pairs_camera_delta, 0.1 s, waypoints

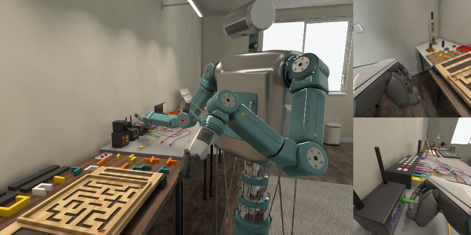R -256 120 1627, -58 74 35, 35 -16 92, 0, tips 15 36 106, 19 56 109, 7 45 62. L 9 148 572, -41 88 24, 19 -17 97, 10, tips 17 -29 106, 17 -65 108, 7 -44 74. Base. Camera 436, 0 -98 -18

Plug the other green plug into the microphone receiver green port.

R: position x=+0 y=-2 z=+0 rotation rx=-0.1 ry=-0.5 rz=-0.2 grip=+4 thumb thumb_x=+0 thumb_y=-4 thumb_z=+0 index index_x=-1 index_y=+2 index_z=+0 middle middle_x=+0 middle_y=+0 middle_z=+0 | L: position x=+0 y=+0 z=+0 rotation rx=+0.3 ry=-0.4 rz=+0.0 grip=-1 thumb thumb_x=+0 thumb_y=-1 thumb_z=+0 index index_x=+0 index_y=+0 index_z=+0 middle middle_x=+0 middle_y=+0 middle_z=+0 | base forward=+0 left=+0 turn_left=+0.0
